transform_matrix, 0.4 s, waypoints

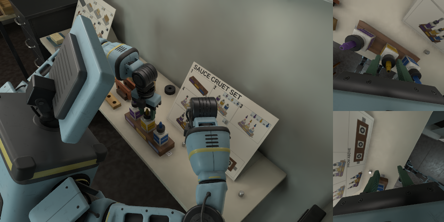R 475 -282 173, 0 1 -100, -84 -53 0, 50. L 468 -7 123, 0 0 -100, 32 -95 0, 45. Base. Camera 82 -590 897, 44 52 -73, 77 -63 1
right matrix: 0.535 -0.845 -0.004 0.475 -0.845 -0.535 0.006 -0.282 -0.007 0.000 -1.000 0.173; gripper: 0.050
left matrix: 0.947 0.320 0.001 0.468 0.320 -0.947 0.002 -0.007 0.002 -0.002 -1.000 0.123; gripper: 0.045
base: 0.000 0.000 0.000

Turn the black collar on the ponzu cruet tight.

right matrix: 0.535 -0.845 -0.003 0.476 -0.845 -0.535 0.006 -0.281 -0.007 -0.001 -1.000 0.173
left matrix: 0.362 0.932 0.001 0.467 0.932 -0.362 0.003 -0.006 0.003 0.000 -1.000 0.123
base: -0.001 0.000 0.000
